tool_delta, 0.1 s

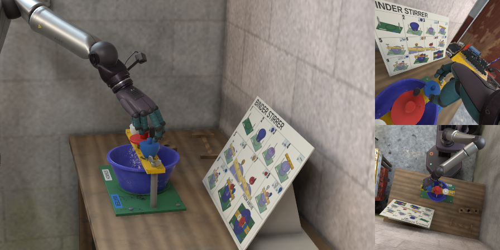R -78 552 1551, 17 97 15, 72 -2 -70, 47, tips 15 16 124, 24 78 125, 6 78 125, -10 40 64, -21 39 58. Base. Camera 746, 1 32 95, 100 -4 0

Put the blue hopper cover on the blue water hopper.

R498494457501512500509t500495500i500504500m500504500r500500501l500500500 B500500500
